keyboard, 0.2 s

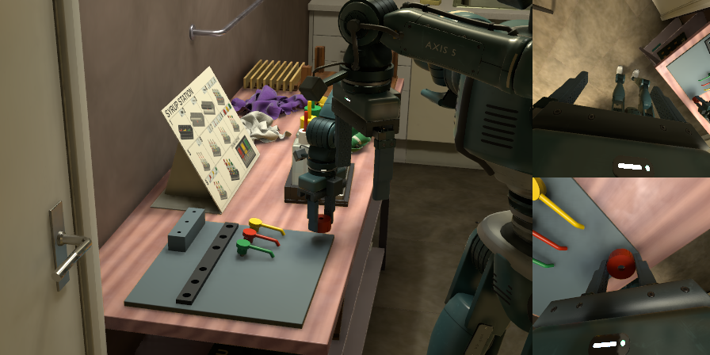R 123 831 1728, 0 100 0, 68 0 73, 43. L 129 446 1077, 0 100 0, -33 0 95, 110. Base. Camera 884, 0 39 92, 100 0 0

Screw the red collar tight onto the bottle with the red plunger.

R> a2 r31 w19 q8 x10
